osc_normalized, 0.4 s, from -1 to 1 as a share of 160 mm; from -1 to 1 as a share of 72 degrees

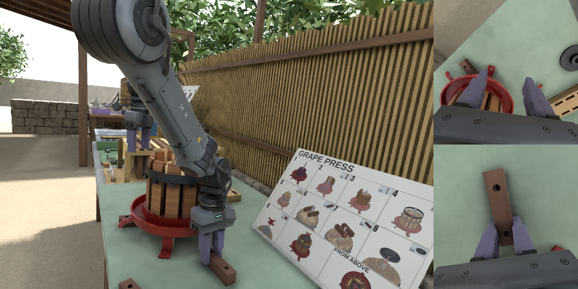R 183 -296 22, -5 -9 -99, -83 56 0, 26. L 354 66 212, 0 0 -100, 100 -1 0, 60. Base. Camera -334 -479 396, 92 35 -18, 37 -93 9

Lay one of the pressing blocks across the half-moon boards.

[0.000, 0.000, 0.065, 0.000, 0.000, 0.003, 0.71, 0.000, 0.000, 0.000, 0.000, 0.000, 0.000, -0.27, 0.000, 0.000, 0.000]
